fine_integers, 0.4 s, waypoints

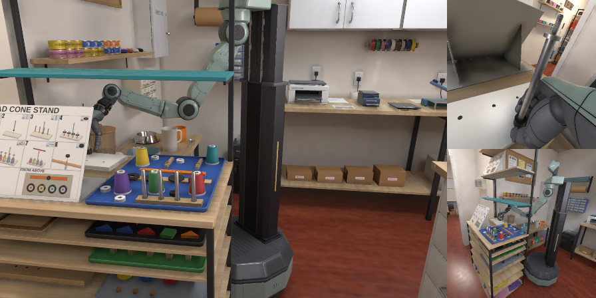R 753 -92 903, 6 36 -93, 99 -16 0, 30, tips 19 32 148, 31 80 150, 8 80 149, -13 49 79. Base. Camera 1096 1293 1327, -57 -76 -31, -80 60 0
75276,-9154,90311,-21899,-18551,-4198,2957,1941,3169,14835,3099,8027,14978,770,8043,14915,-1333,4867,7930,0,0,0

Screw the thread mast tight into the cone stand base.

75499,-9259,90369,-16308,-22959,-3214,1750,1948,3735,14836,3030,7172,14986,772,7700,14917,-1332,4798,7883,5,0,2
